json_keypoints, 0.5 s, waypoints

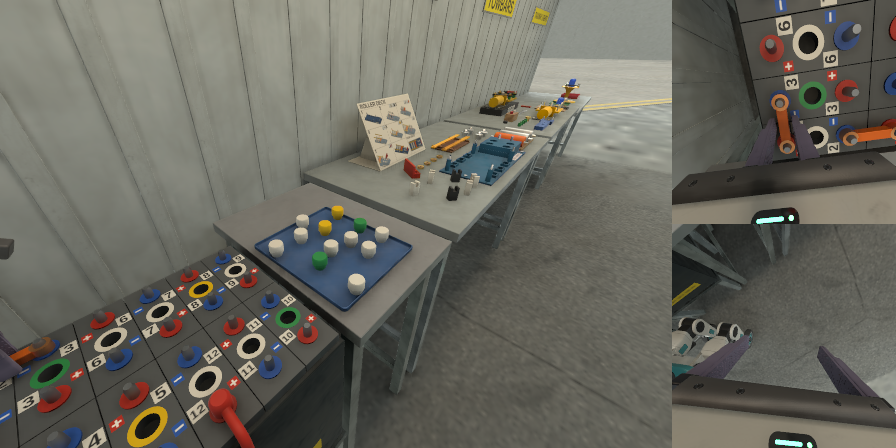R 302 -527 208, 0 0 -100, 0 -100 0, 128. L 473 486 36, 0 0 -100, -77 -64 0, 29. Base. Camera 158 -12 464, 83 -11 -54, -13 -99 0
{"right": {"points": [302.0, -527.0, 328.1, 302.0, -453.0, 208.2, 302.0, -601.0, 208.1]}, "left": {"points": [473.2, 486.3, 155.8, 454.3, 470.5, 35.7, 492.5, 502.0, 35.8]}, "base": [0.0, 0.0, 0.000]}

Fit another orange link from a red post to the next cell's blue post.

{"right": {"points": [301.2, -527.3, 328.3, 301.2, -453.3, 208.3, 301.3, -601.3, 208.3]}, "left": {"points": [448.4, 519.7, 195.6, 433.9, 500.0, 75.5, 467.2, 536.6, 75.7]}}
